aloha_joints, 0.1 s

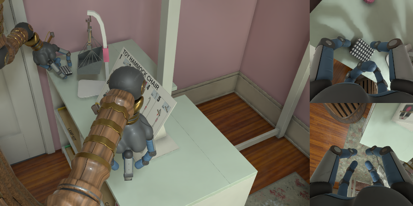R joints 47 48 -106 123 47 -101 68, 450 -56 292, -1 0 -100, 99 16 -1, 43, tips 0 -31 178, 31 0 179, 0 31 179, -31 0 179. L joints -1 -15 93 76 44 -67 105, 36 746 25, 42 24 -88, 77 41 48, 4, tips 0 50 179, 57 0 179, 0 26 113, -57 0 179. Torso joints 615. Base. Camera 512 -660 1038, 1 76 -65, 100 3 5
[-0.023, -0.263, 1.621, 1.331, 0.764, -1.168, 1.826, 0.02, 0.000, 0.050, 0.179, 0.057, 0.000, 0.179, 0.000, 0.026, 0.113, -0.057, 0.000, 0.179, 0.825, 0.832, -1.844, 2.140, 0.820, -1.766, 1.184, 0.22, 0.000, -0.031, 0.178, 0.031, 0.000, 0.179, 0.000, 0.031, 0.179, -0.031, 0.000, 0.179, 0.615, 0.000, 0.000, 0.000]

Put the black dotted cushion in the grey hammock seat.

[0.041, -0.241, 1.651, 1.268, 0.927, -1.141, 1.671, 0.02, 0.000, 0.050, 0.179, 0.057, 0.000, 0.179, 0.000, 0.026, 0.114, -0.057, 0.000, 0.179, 0.825, 0.831, -1.844, 2.141, 0.820, -1.766, 1.184, 0.22, 0.000, -0.031, 0.178, 0.031, 0.000, 0.179, 0.000, 0.031, 0.179, -0.031, 0.000, 0.179, 0.615, 0.000, 0.000, 0.000]
